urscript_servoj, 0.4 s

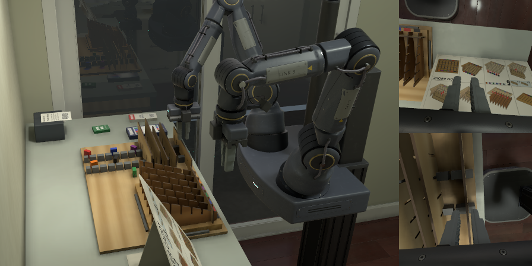R joints 26 18 23 128 -43 42 -60, 336 -250 108, 0 1 -100, -100 1 0, 16. L joints -16 3 -21 91 -19 85 -4, 389 331 345, 0 0 -100, 1 100 0, 14. Torso joints 588. Base. Camera 780 1313 987, -27 -84 -47, -96 29 4
servoj([0.4613, 0.3201, 0.4051, 2.2406, -0.7463, 0.7252, -1.0391]) # right
rq_move(219) # right
servoj([-0.2748, 0.0545, -0.3619, 1.5862, -0.3327, 1.4794, -0.0656]) # left
rq_move(223) # left
set_torso([0.588])
set_base([0.000, 0.000, 0.0000])

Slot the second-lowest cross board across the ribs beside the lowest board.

servoj([0.5530, 0.3248, 0.3576, 2.2264, -0.7657, 0.6821, -1.1576]) # right
servoj([-0.2751, 0.0543, -0.3617, 1.5866, -0.3337, 1.4789, -0.0649]) # left
set_base([0.000, 0.000, -0.0001])
